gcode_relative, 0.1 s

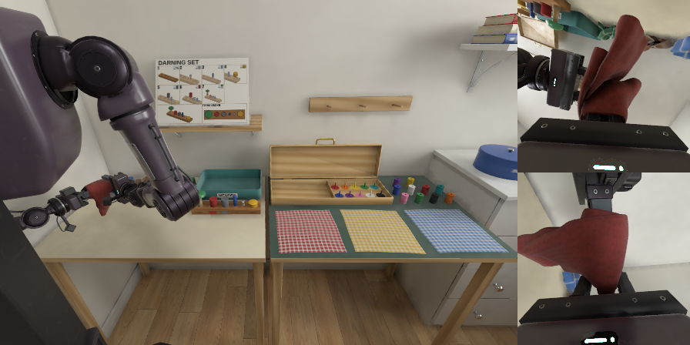R 501 -11 1002, 73 68 0, 0 0 100, 39. L 463 9 1005, 68 -73 0, 72 67 -21, 9. Base. Camera -467 -350 1482, 84 -26 -48, -30 -95 -2

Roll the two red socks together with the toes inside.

T1 G91 G1 X0.0 Y0.0 Z0.0 A0.0 B0.0 C0.0 S36.6
T2 G91 G1 X-0.5 Y0.3 Z0.0 A0.0 B0.0 C0.0 S9.6
